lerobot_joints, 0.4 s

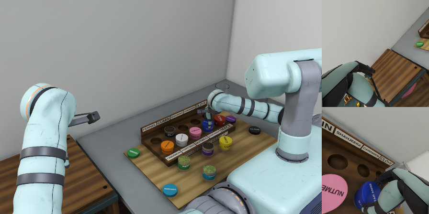R joints 48 51 -36 104 70 -119 117, 549 -281 76, 0 0 -100, 83 -56 0, 46, tips 13 10 105, 18 69 105, 3 68 105. L joints -4 100 52 109 135 -112 63, 374 418 384, 0 0 -100, -100 0 0, 81, tips 13 10 103, 18 -89 104, 3 -90 105. Torso joints 256. Base. Camera -175 517 810, 69 -50 -52, -60 -80 -2
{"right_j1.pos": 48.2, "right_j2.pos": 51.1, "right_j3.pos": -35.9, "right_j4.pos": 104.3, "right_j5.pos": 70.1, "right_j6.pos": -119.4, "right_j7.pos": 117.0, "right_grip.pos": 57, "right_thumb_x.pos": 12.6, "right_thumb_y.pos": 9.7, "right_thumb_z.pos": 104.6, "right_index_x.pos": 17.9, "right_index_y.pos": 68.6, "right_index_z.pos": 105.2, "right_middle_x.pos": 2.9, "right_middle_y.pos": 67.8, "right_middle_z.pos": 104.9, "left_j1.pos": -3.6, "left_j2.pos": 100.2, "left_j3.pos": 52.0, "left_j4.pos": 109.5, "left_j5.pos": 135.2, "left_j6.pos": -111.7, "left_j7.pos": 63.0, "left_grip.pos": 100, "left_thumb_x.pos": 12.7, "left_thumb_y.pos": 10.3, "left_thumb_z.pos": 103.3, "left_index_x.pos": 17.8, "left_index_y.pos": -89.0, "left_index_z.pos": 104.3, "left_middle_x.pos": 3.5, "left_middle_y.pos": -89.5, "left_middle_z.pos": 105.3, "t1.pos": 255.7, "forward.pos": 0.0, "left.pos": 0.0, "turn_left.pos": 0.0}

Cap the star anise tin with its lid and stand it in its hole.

{"right_j1.pos": 47.5, "right_j2.pos": 50.8, "right_j3.pos": -36.3, "right_j4.pos": 104.0, "right_j5.pos": 68.8, "right_j6.pos": -118.2, "right_j7.pos": 116.6, "right_grip.pos": 38, "right_thumb_x.pos": 14.2, "right_thumb_y.pos": 41.2, "right_thumb_z.pos": 96.6, "right_index_x.pos": 17.0, "right_index_y.pos": 47.6, "right_index_z.pos": 101.2, "right_middle_x.pos": 3.7, "right_middle_y.pos": 57.1, "right_middle_z.pos": 102.5, "left_j1.pos": -3.6, "left_j2.pos": 100.2, "left_j3.pos": 52.0, "left_j4.pos": 109.5, "left_j5.pos": 135.1, "left_j6.pos": -111.7, "left_j7.pos": 63.0, "left_grip.pos": 100, "left_thumb_x.pos": 12.7, "left_thumb_y.pos": 10.3, "left_thumb_z.pos": 103.3, "left_index_x.pos": 17.8, "left_index_y.pos": -89.0, "left_index_z.pos": 104.3, "left_middle_x.pos": 3.5, "left_middle_y.pos": -89.5, "left_middle_z.pos": 105.3, "t1.pos": 255.8, "forward.pos": 0.0, "left.pos": 0.0, "turn_left.pos": 0.0}
